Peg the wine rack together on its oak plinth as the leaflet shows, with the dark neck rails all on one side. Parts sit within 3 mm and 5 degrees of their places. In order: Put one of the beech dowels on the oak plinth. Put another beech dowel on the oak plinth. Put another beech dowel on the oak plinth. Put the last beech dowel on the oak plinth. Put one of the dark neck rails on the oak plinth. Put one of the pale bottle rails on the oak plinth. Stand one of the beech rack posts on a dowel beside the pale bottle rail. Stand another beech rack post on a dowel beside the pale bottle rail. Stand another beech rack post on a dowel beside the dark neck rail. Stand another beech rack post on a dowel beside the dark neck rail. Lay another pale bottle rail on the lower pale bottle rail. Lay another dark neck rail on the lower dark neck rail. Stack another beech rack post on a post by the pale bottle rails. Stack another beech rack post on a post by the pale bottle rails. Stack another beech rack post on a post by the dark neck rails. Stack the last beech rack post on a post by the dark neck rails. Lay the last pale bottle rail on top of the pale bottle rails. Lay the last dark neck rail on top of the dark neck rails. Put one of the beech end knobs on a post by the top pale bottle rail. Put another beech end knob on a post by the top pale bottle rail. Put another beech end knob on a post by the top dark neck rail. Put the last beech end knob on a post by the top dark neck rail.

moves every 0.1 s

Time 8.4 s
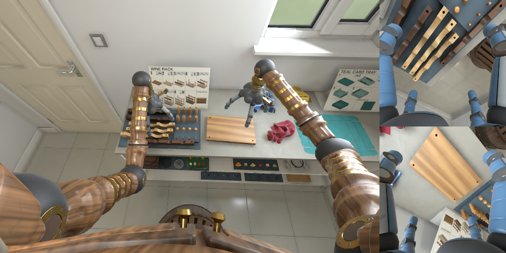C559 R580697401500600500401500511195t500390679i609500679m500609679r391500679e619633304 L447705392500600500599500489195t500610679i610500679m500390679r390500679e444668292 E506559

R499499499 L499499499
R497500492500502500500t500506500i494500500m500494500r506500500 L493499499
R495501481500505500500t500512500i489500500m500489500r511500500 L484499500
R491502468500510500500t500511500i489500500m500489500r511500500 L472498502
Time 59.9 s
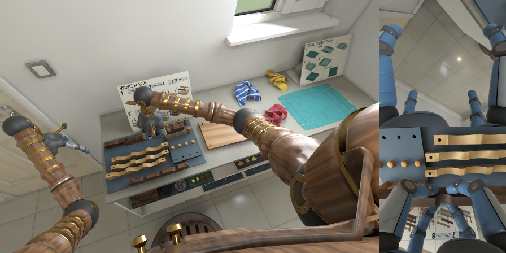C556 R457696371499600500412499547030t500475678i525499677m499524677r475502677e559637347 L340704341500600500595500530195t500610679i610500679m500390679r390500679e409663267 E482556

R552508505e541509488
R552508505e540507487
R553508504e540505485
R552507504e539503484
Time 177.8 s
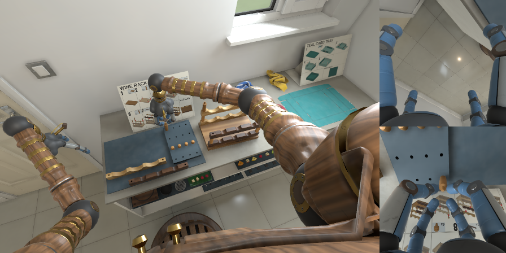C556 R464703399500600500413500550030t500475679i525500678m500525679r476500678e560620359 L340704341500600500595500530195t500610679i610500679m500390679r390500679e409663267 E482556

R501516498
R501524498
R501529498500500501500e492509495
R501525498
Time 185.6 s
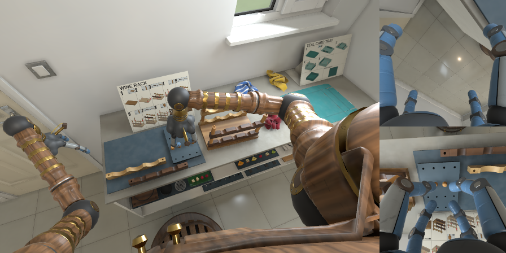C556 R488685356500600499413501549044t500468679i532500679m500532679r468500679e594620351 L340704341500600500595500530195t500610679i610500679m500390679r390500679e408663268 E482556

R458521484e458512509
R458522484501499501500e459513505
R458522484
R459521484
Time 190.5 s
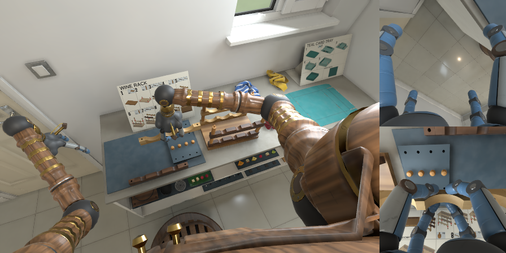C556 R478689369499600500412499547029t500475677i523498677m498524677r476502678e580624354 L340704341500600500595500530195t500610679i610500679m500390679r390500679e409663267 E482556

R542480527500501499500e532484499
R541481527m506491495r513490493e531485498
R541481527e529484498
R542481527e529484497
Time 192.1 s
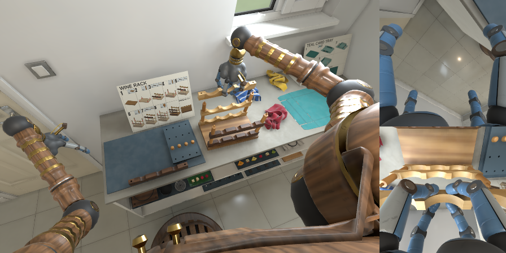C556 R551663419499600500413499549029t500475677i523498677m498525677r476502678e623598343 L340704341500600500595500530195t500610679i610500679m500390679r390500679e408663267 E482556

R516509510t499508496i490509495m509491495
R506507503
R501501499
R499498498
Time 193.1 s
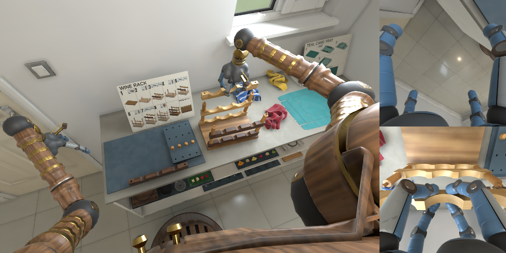C556 R554666421500600500413499549029t500475677i523498677m499525677r476502678e624599342 L340704341500600500595500530195t500610679i610500679m500390679r390500679e408663267 E482556

hold
hold
R500500498
R500501497
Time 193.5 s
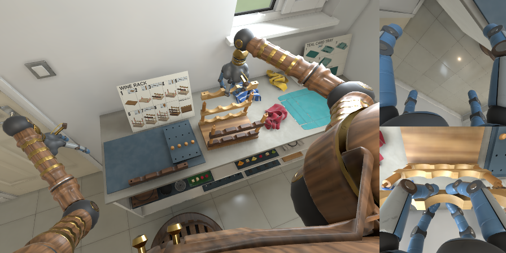C556 R554666421500600500413499549029t500475677i523498677m499525677r476502678e624599342 L340704341500600500595500530195t500610679i610500679m500390679r390500679e408663267 E482556

R501502496
R501503496
R501504496t499508496
R501503496499501501500t499508496
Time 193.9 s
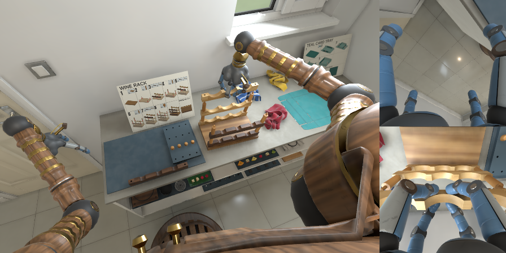C556 R555668420499600500413499550029t500475677i523498677m499525677r476502678e625600341 L340704341500600500595500530195t500610679i610500679m500390679r390500679e408663267 E482556

R502503496t499508496
R502503497t499508496
R500504497t499508496
R500504498t499508496
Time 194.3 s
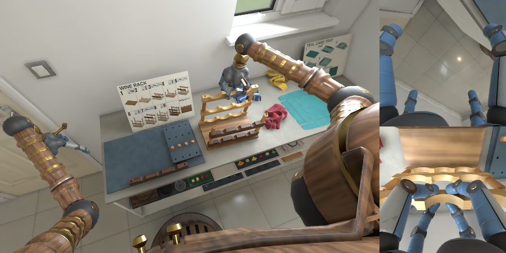C556 R555671419499600499413499550029t500475677i523498677m499525677r476502678e625602340 L340704341500600500595500530195t500610679i610500679m500390679r390500679e408663267 E482556

R500503498t499508496
R499503498t499508496
R499503498t499508496
R499503499t499508496
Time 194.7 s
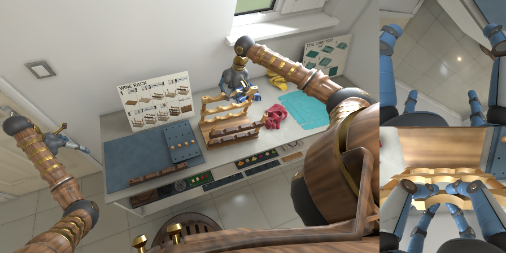C556 R555673419499600499414499550029t500475677i523498677m499525677r476502678e625603340 L340704341500600500595500530195t500610679i610500679m500390679r390500679e408663267 E482556

R499503499t499508496
R499504498t498508496
R500504498t498508496
R500502499t498508496
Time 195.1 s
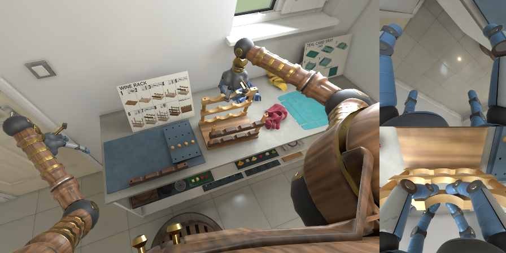C556 R555675419499600499413499550029t500475677i523498677m499524677r476502678e624604340 L340704341500600500595500530195t500610679i610500679m500390679r390500679e408663267 E482556

Rt498508496
Rt498508496
Rt498508496
Rt498508496
R499501498t499505498i494504498m504495498r508496497
Rt500501500i499501500m501499500r501499500
R500502498t500499500i501500500m500501500r499500500
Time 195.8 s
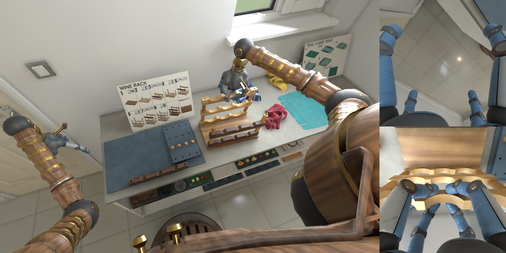C556 R555675419499600500414499550030t500475678i524498677m498525677r475503678e624604340 L340704341500600500595500530195t500610679i610500679m500390679r390500679e408663268 E482556

R500502499t500498500i502501500m501502500r499499500
Rt500498500i502501500m501502500r498499500
Rt500498500i503501500m501502500r498499500
Rt500494500i507501500m501507500r493498500
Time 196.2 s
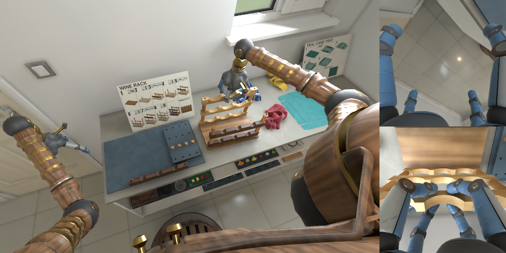C556 R555675419499600499414499550035t500472678i526498678m498527677r473503678e624605339 L340704341500600500595500530195t500610679i610500679m500390679r390500679e408663267 E482556

Rt500493500i508502501m502507501r492498500
R499496498r494498500e499494504
R499490498t500498501e499492505
R500482499m500501501r499499501
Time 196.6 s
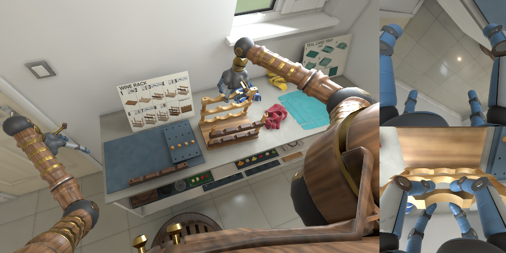C556 R555673419499600500414499550049t500465679i534500678m500534678r466500678e625603340 L340704341500600500595500530195t500610679i610500679m500390679r390500679e408663267 E482556

R500475499
R497471496m500501500
R492473491t500504499i495500499m500495499r505500498
R484478484t500501500i500500501m500499501r502500500
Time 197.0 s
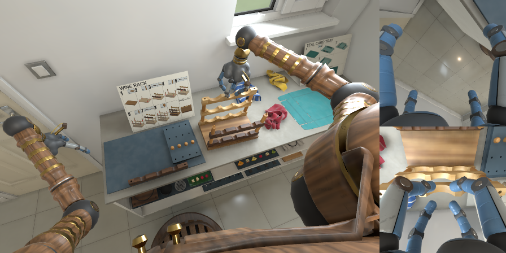C556 R553661417499600500414499550045t500468679i532500678m500533678r468500678e626599341 L340704341500600500595500530195t500610679i610500679m500390679r390500679e408663267 E482556

R474489475t500502499i498500499m500497499r504500499e495498505
R466500468t500500501i501500501m500500501r500500501e492505505
R464508465500499499500e489511505
R463513465e487515505
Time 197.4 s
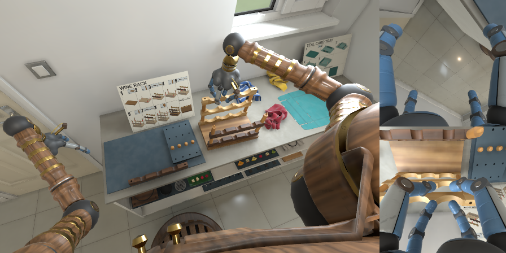C556 R539662403500600501413499550045t500468679i533500679m500532679r468500679e624601342 L340704341500600500595500530195t500610679i610500679m500390679r390500679e408663267 E482556

R464516466e485516505
R465518466e485517504
R465518466500499501500e482517505
R465519466e481518505
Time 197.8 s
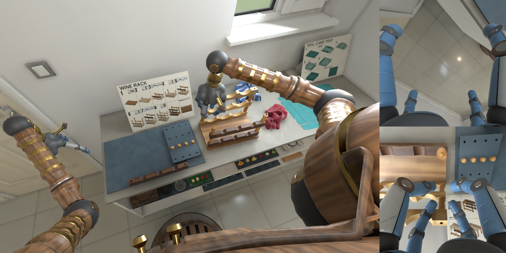C556 R525670390499600501413499549045t500468679i533500679m500532679r468500679e618608343 L340704341500600500595500530195t500610679i610500679m500390679r390500679e408663267 E482556

R467520467499499500500
R466520467
R466521468500499500500
R467521467
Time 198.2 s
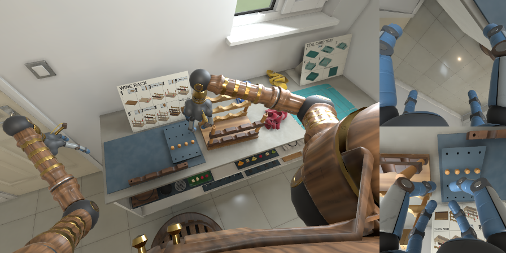C556 R508680374500600500412500548045t500468679i533500679m500532679r468500679e609616345 L340704341500600500595500530195t500610679i610500679m500390679r390500679e408663268 E482556

R467521467500499500500e475517504
R467521467e473516504
R467521467e472518503
R467522467500499501500e471519502
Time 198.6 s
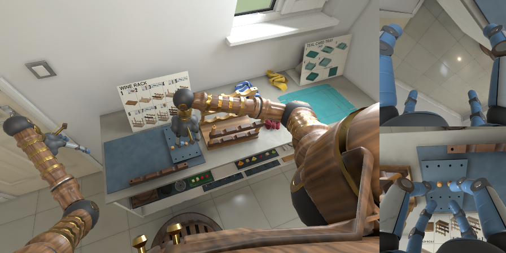C556 R493690360500600500412500547045t500468679i533500679m500532679r468500679e597624346 L340704341500600500595500530195t500610679i610500679m500390679r390500679e409663268 E482556

R467522468
R467522468500499500500
R468522468
R468522468
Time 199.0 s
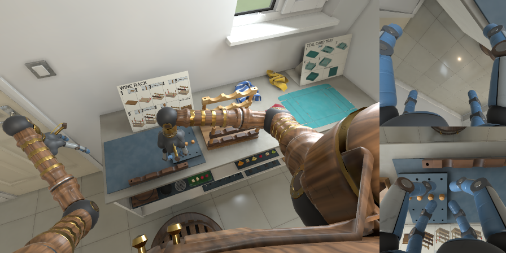C556 R478701346501600500411501546045t500468679i533500679m500532679r468500679e583633346 L340704341500600500595500530195t500610679i610500679m500390679r390500679e409663268 E482556

R468522468501499501500
R469523468e467514495
R470523469
R473522473
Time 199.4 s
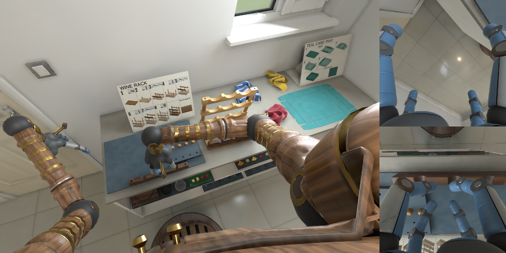C556 R464711332501600500411501545045t500468679i533500679m500532679r468500679e568640344 L340704341500600500595500530195t500610679i610500679m500390679r390500679e409663268 E482556

R481518480500499501500
R489512488
hold
R501501499
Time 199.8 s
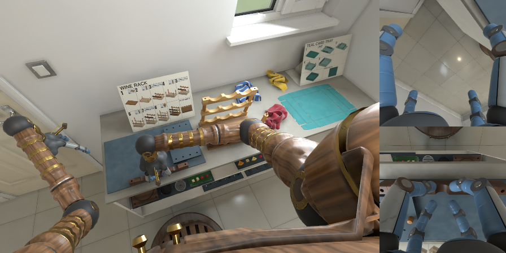C556 R459716328501600500410500545045t500468679i533500679m500532679r468500679e562644341 L340704341500600500595500530195t500610679i610500679m500390679r390500679e409663268 E482556

hold
R501499499
hold
hold
R502499500
